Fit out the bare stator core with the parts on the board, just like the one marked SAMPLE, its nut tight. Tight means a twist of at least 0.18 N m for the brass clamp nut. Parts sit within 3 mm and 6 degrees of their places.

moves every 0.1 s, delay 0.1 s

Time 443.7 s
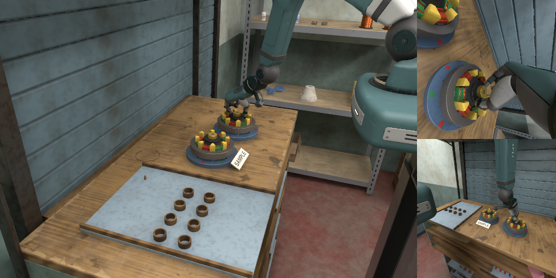C526 R528616547515589544405500532022t515521625i515573626m506543574e566484498

Rt500505500i500493500
hold
Rt500505500i500493500
Rt500501500i501495499
Rt501515496i503482495m500500499
Rt502530490i505468488m500500497
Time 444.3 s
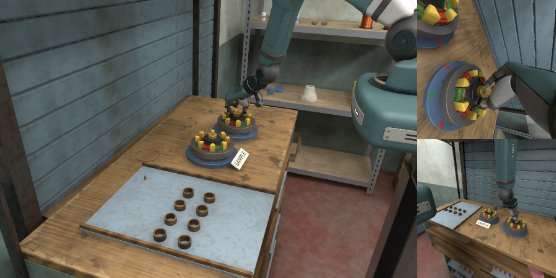C526 R528616547515589544405500532018t515523625i515570626m506543574e566484498

Rt504540483i507459480
Rm500500497
R501501498499501500500t504536484i505458480m500500497
R501500500494506502500t505536484m500500497
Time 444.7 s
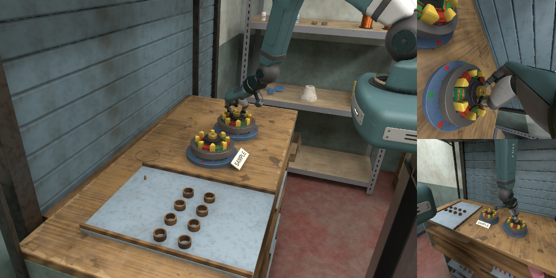C526 R528616547515589544405500533013t514528624i516569626m506543571e566484498

R501500502488513504500m500500497
R501499504485518507500t507536484i507458479m500500497
R502500504486519507500m500500497
R503500503491511504500t510537483m500500497
